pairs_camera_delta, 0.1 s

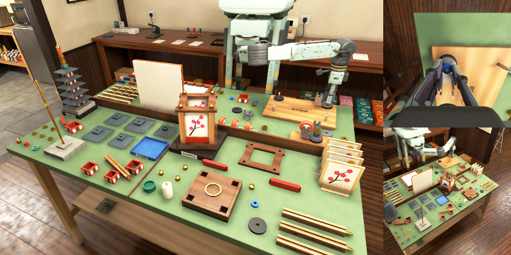R 667 -140 1174, 5 83 56, -44 52 -73, 21. Base. Camera 642, -5 -83 -56

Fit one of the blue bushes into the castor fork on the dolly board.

position x=+0 y=+3 z=+2 grip=-7 | base forward=+0 left=+0 turn_left=+0.0
